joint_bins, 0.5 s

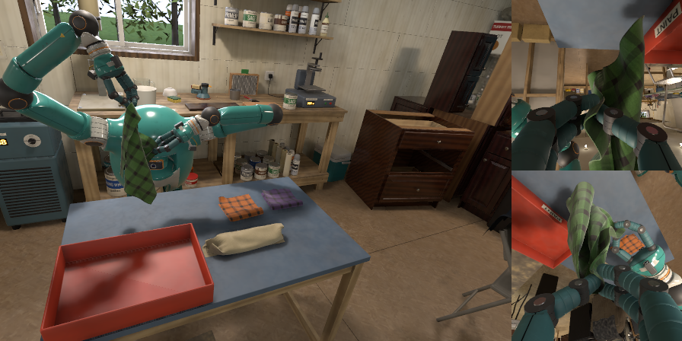R joints 160 71 -60 94 127 -103 -63, 391 -97 430, 26 40 -88, -78 62 5, 0, tips 0 -4 142, 12 8 145, -12 8 145. L joints 140 85 -77 137 -60 29 86, 366 -26 256, 11 -87 -47, 99 8 7, 0, tips 0 3 143, 12 -5 144, -12 -6 145. Torso joints 321. Base. Camera 1330 -113 689, -79 40 -46, 40 91 11

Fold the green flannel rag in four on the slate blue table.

122 133 143 152 139 132 177 0 128 128 128 128 128 128 128 128 128 160 143 145 122 158 205 130 0 128 128 128 128 128 128 128 128 128 129 128 128 128
